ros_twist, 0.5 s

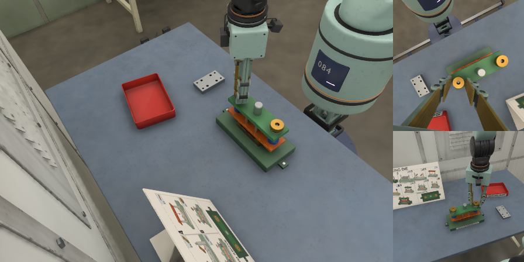R 500 -55 156, 0 0 -100, 57 82 0, 46. Base. Camera 929 376 790, -31 -50 -81, -81 59 -6

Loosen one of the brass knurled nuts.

twist: {linear: {x: 0.001, y: 0.001, z: 0.000}, angular: {x: 0.00, y: 0.00, z: -1.54}}
gripper: {position: 0.046}
cmd_vel: {linear: {x: 0.000, y: 0.000}, angular: {z: 0.000}}
